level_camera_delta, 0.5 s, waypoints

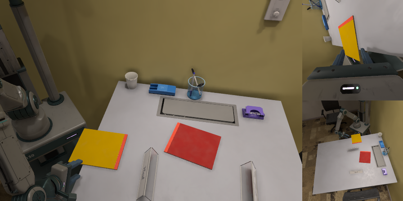R -276 786 432, 31 59 75, -20 81 -56, 50. Camera 861, 0 70 71, 100 0 0

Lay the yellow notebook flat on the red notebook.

R433529524548530477500
